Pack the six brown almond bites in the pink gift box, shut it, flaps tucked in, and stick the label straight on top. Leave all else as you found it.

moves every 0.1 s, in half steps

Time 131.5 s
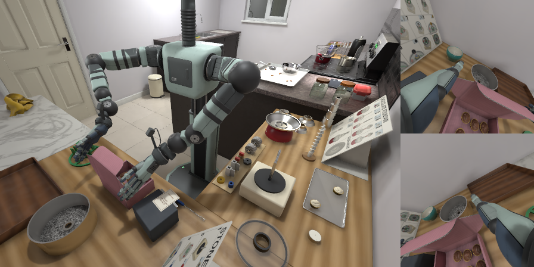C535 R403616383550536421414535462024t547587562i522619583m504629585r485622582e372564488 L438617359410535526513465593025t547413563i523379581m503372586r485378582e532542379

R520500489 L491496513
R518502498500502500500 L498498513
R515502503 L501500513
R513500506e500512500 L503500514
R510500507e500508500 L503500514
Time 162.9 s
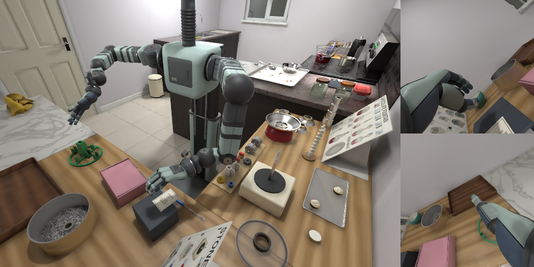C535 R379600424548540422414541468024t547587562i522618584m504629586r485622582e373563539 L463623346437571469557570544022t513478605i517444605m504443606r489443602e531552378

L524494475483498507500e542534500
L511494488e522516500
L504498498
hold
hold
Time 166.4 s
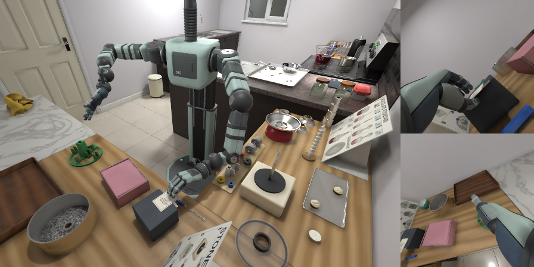C535 R390600437558541430419540457024t547587562i522618584m504629586r485622582e368562549 L477641355440564452547577544020t513477605i517444605m504444605r489444602e542578414

hold
Lt500497500i500501500m500502500r500502500
Lt500494500i500505500m500505500r500506500
Lm500505500
Lt500494500i500505500m500506500r500506500
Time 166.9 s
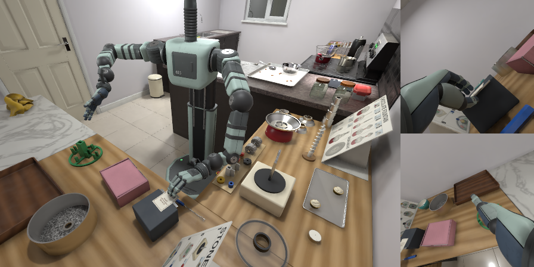C535 R390600437558541430419540457024t547587562i522618584m504629586r485622582e368562549 L477641355440564452547577544012t513473605i517448605m504448606r489448602e542578414

Lt500494500i500505500m500506500r500506500
Lt500494500i500505500m500506500r500506500
Lt500494500i500505500m500506500r500506500
Lt500495500i500506500m500505500r500505500
Lt500497499i500502500m500501499r500504500
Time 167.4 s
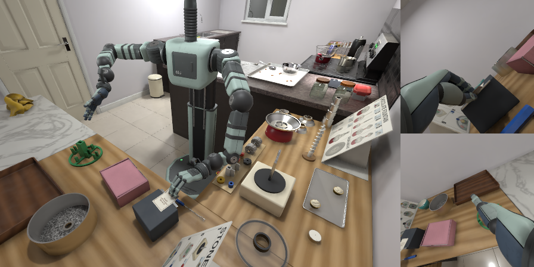C535 R390600437558541430419540457024t547587562i522618584m504629586r485622582e368562549 L477641355440564452547577544000t513467606i518454606m504455607r489456603e542578414

Lt500492497i500502498m500502498r501502499
L500500500t501488495i500504497m500503497r501504498
Lt501487495i500504497m500504498
Lt501487495i500506497m500505498r500503499
L499492502
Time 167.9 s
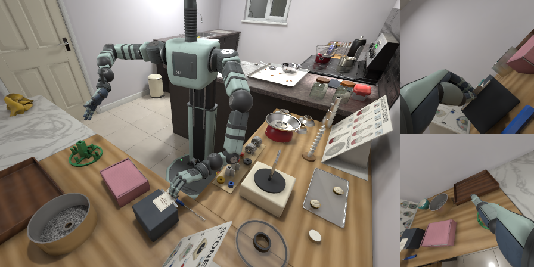C535 R390600437558541430419540457024t547587562i522618584m504629586r485622582e368562549 L477641355440564452547577544000t513465605i518456605m504455605r489456603e542578414

L500482500i499505498
L500468500r501503499
L500456500
L499444502
L494438505
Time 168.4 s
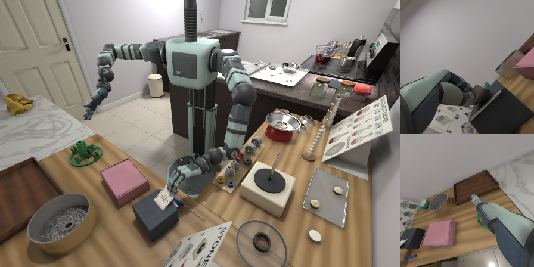C535 R390600437558541430419540457024t547587562i522618584m504629586r485622582e368562549 L476633355440564452547577544000t513464604i517455605m503456605r490459602e544569412

L473444518
L448462532
L423484544
L411500550
L409508554e447516500
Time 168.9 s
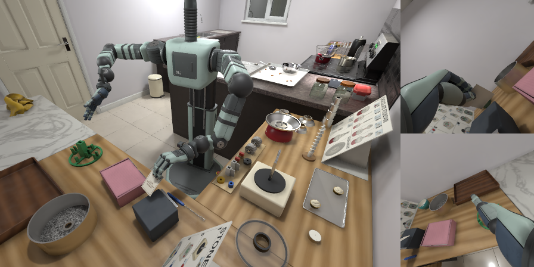C535 R390600437558541430419540457024t547587562i522618584m504629586r485622582e368562549 L460624363440564452547577544000t513464604i517455605m503456605r490460602e537561411

L411510555
L412510553500502500500
L410508552
L414508550
L424506547
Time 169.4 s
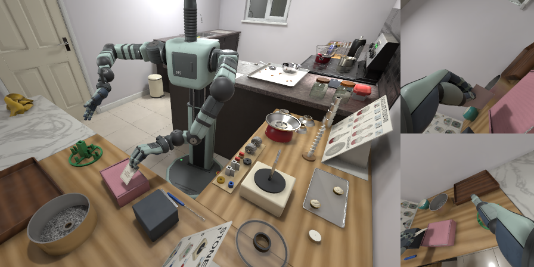C535 R390600437558541430419540457024t547587562i522618584m504629586r485622582e368562549 L436627377440564452547576544000t513464604i517455605m503456605r490460602e520565413

L441504537
L461502524
L484502513
hold
hold
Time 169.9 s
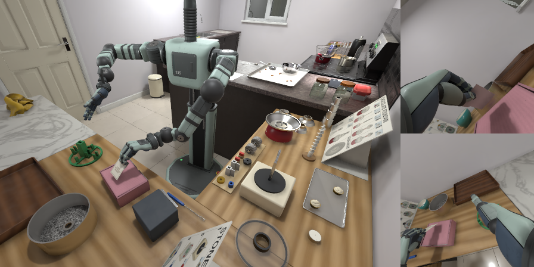C535 R390600437558541430419540457024t547587562i522618584m504629586r485622582e368562549 L426628383440564452548576544000t513464604i517455605m503456605r490460602e513568415

hold
hold
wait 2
L504496501
hold
hold
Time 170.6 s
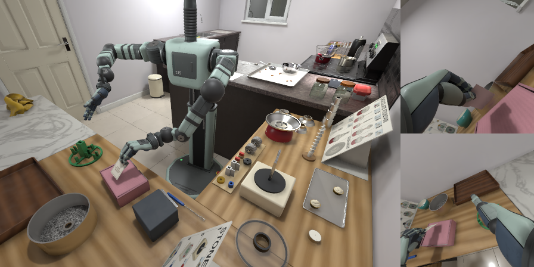C535 R390600437558541430419540457024t547587562i522618584m504629586r485622582e368562549 L426628383440564452548576544000t513464604i517455605m503456605r490460602e514567415

hold
R510504492502492501500 L501508503497502501500
R517512483502484501500 L498518506496504499500
R522520472504474501500 L497524508496504499500e493530507
R528524463506468502500 L498526506496504499500
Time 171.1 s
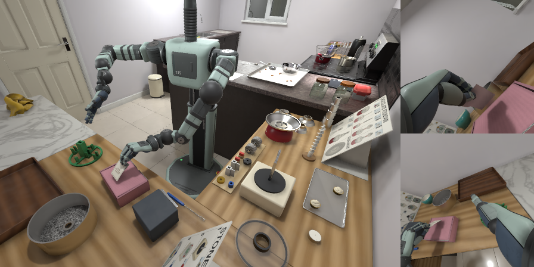C535 R393603434566542438425541449024t547587562i522618584m504629586r485622582e367564544 L425631384439563452549577541000t513464604i517455605m503456605r490460602e512571416

R532524461506466502500 L502524504
R535526461506464502500 L504518505
R535526461508464503500 L504514505
R533526460508464503500 L505514506
R533526460506464502500 L507512505t500490496i500506498
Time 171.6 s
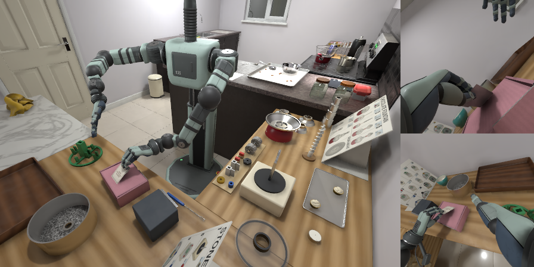C535 R402611423581547466445544429024t547587562i522618584m504629586r485622582e367568526 L425636385439563452549578539000t513464604i517455605m503456605r490460602e511576417

R533528460506464502500 L508512506
R533526460506464502500 L508510506
R535526461506466502500 L508508506
R535526461506466502500 L508508506
R532524464505468503500 L507508505
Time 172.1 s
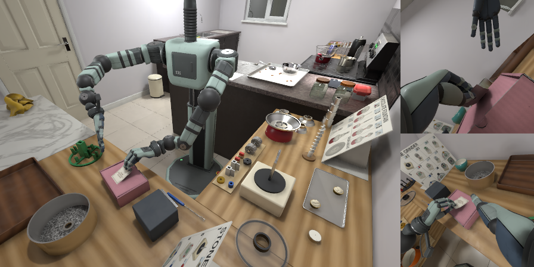C535 R410619413587549497471548417024t547587562i522618584m504629586r485622582e372569503 L427640386439563452549577539000t513464604i518455605m503456605r490460602e511578418

R524518473505476503500 L507508505
R517510483503484502500 L507508505
L504504505
hold
R501498503
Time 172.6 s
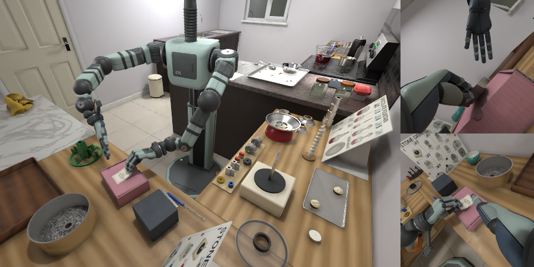C535 R414622409586550510481550415024t547587562i522618584m504629586r485622582e378567493 L428642386439563452549578539000t513464604i518455605m503456605r490460602e511580418

hold
R506500499
R517504485e516510477
R533510470500498500500e531514458
R547512457
